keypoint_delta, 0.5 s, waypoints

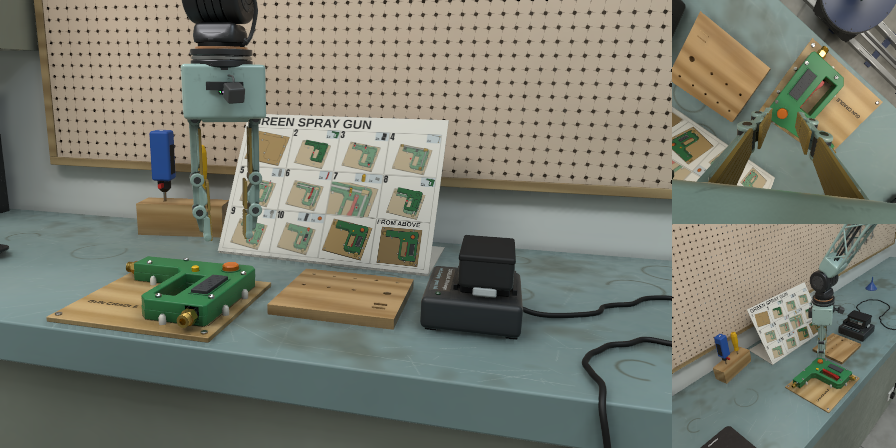R -168 228 932, 0 100 0, -97 0 -25, 49. Camera 349, 0 24 97, 100 -1 0

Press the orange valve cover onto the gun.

R494431477504499501495499500
